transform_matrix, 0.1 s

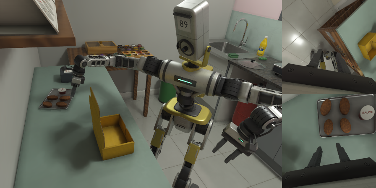R 297 -613 104, 19 -22 -96, -75 -66 1, 44. L 389 270 186, 13 -38 -92, -3 -93 38, 44. Base. Camera 1043 261 742, -76 -41 -49, -51 86 7
right matrix: 0.631 -0.752 0.188 0.297 -0.718 -0.659 -0.224 -0.613 0.293 0.006 -0.956 0.104; gripper: 0.044
left matrix: 0.991 -0.032 0.133 0.389 0.021 -0.926 -0.377 0.270 0.135 0.376 -0.917 0.186; gripper: 0.044
base: 0.000 0.000 0.000

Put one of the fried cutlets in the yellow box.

right matrix: 0.610 -0.764 0.208 0.301 -0.719 -0.645 -0.258 -0.674 0.332 0.008 -0.943 0.099
left matrix: 0.991 -0.032 0.133 0.389 0.021 -0.926 -0.377 0.270 0.135 0.376 -0.917 0.185
